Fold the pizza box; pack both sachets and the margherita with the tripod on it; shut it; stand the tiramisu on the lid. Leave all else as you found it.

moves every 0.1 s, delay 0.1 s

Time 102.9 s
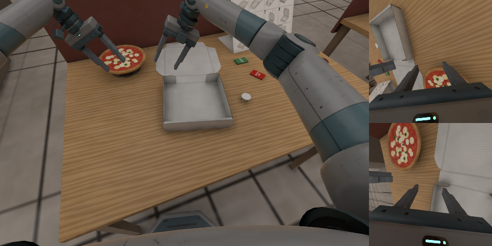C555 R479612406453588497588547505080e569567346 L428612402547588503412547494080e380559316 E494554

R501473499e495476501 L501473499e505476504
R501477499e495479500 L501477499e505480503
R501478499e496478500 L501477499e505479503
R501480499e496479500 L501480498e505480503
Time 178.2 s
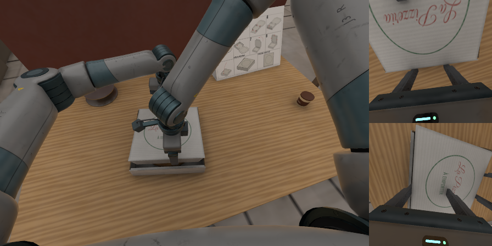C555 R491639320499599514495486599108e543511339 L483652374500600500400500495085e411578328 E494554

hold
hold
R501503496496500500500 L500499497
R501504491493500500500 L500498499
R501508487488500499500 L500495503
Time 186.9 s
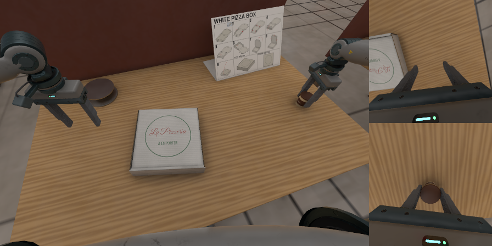C555 R644653390500600499495501600058e641553310 L414621332500600500400500495085e347559280 E494554

R499482499
R499464499
R498448498e504476495
R491441496
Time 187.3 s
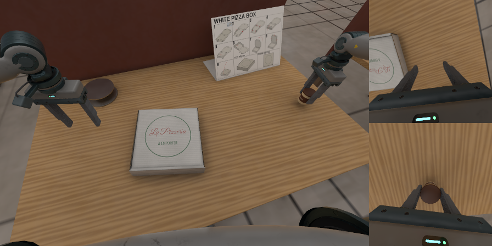C555 R644645390500600500495500600058e642551309 L414621332500600500400500495085e347559280 E494554

R481444492
R464462487
R450481482
R441495479
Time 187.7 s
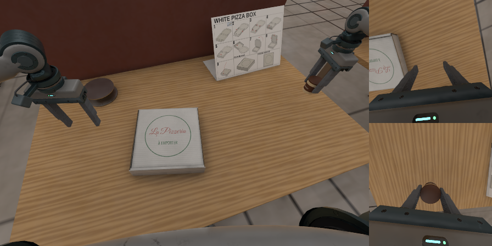C555 R635627387500600500495500600058e646541304 L414620332500600500400500495085e347559280 E494554

R439499479500500500500e499493500
R439501479e496492504
R438501478
R438501478
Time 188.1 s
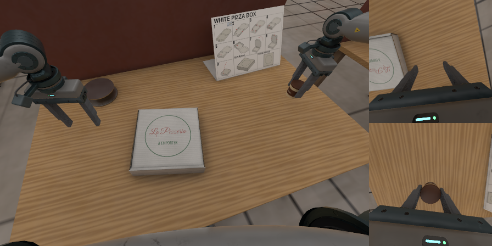C555 R616627380501600500495500600058e646539303 L414620332500600500400500495085e347559280 E494554

R438500478
R439500479
R439500479e482495521
R439501479e479492523 L500499499
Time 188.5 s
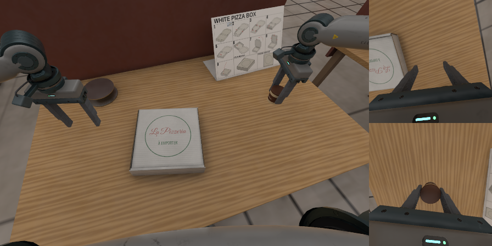C555 R591628372501600500495500600058e643537307 L414620332500600500400500495085e347559280 E494554

R439501478e476492525
R439500478e473494527
R439500478e469495529
R439500478e466496530
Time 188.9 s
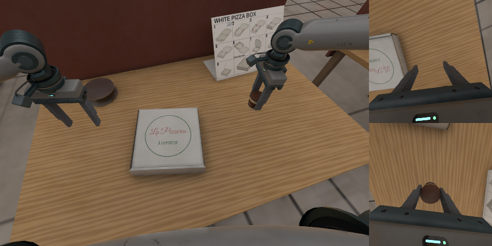C555 R569628364501600500495500600058e635534315 L414620332500600500400500495085e347559280 E494554

R439501478e464497530
R440501479e460497530
R440501479e456496530
R440500479
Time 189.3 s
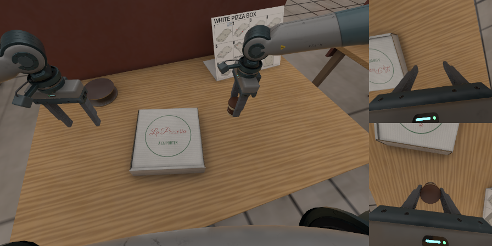C555 R546629357501600500495500600058e622532326 L414620332500600500400500495085e347559280 E494554

R439500479
R440500478
R440501478
R440501479e443500522
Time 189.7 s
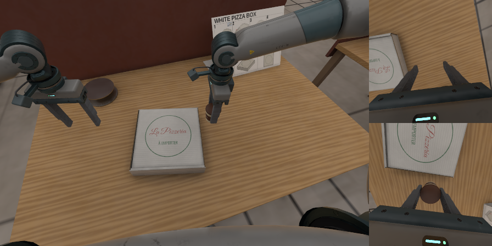C555 R524630349501600500495500600058e605532336 L414620332500600500400500495085e347559280 E494554

R440501479e440499519
R440500479
R440500479
R440500479
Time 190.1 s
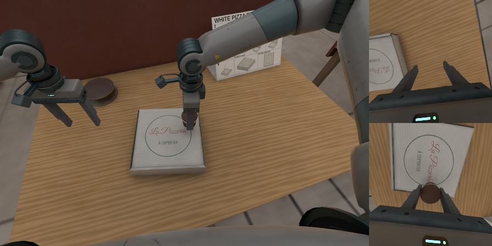C555 R502630342501600500495500600058e584531343 L414620332500600500400500495085e347559280 E494554

R444501480
R462500485
hold
hold
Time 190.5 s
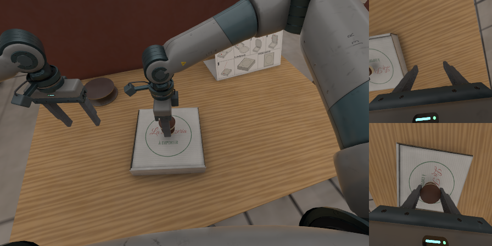C555 R484630335501600500495500600058e564533346 L414620332500600500400500495085e348559280 E494554

hold
hold
hold
R500499499
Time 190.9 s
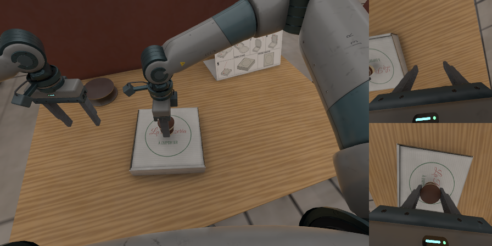C555 R484630335500600500495500600058e562533346 L414620332500600500400500495085e347559280 E494554

hold
R502499499
hold
hold
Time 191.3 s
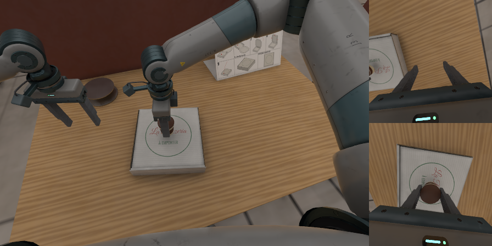C555 R484630335500600500495500600058e563533346 L414620332500600500400500495085e348559280 E494554

hold
hold
R501509499e496505501
R501518499
R501520499
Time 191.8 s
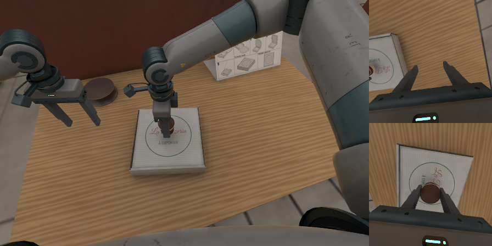C555 R484633335500600500495500600058e563533347 L414620332500600500400500495085e348559280 E494554

R501515499
R501508499
R501503499500500500513
hold
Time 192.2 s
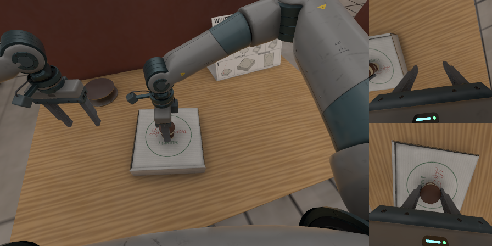C555 R484638335500600500495500600058e562537347 L414620332500600500400500495085e348559280 E494554

hold
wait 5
R502499499
hold
hold
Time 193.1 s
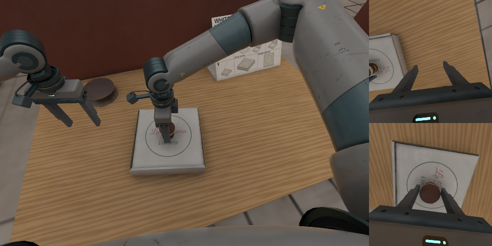C555 R484638335500600499495501600071e562538347 L414620332500600500400500495085e348559280 E494554

hold
R501488499
R501475499
R503458498
R509450496
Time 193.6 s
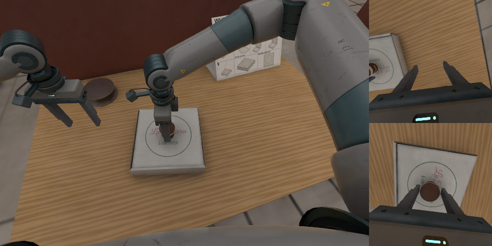C555 R484636335500600500495501600071e562535347 L414620332500600500400500495085e348559280 E494554

R524454491e527468492
R542466486e541474490
R554478482e550481488
R559485480
